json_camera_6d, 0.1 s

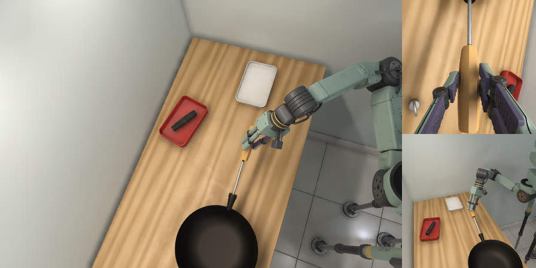R 171 33 983, -42 49 76, -91 -24 -35, 29. Base. Camera 1117, -15 -33 -93
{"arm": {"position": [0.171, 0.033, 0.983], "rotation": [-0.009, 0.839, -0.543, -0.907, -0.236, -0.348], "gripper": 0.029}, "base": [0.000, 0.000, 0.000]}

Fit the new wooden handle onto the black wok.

{"arm": {"position": [0.169, 0.038, 0.983], "rotation": [-0.010, 0.839, -0.544, -0.907, -0.237, -0.349], "gripper": 0.000}, "base": [0.000, 0.000, 0.000]}
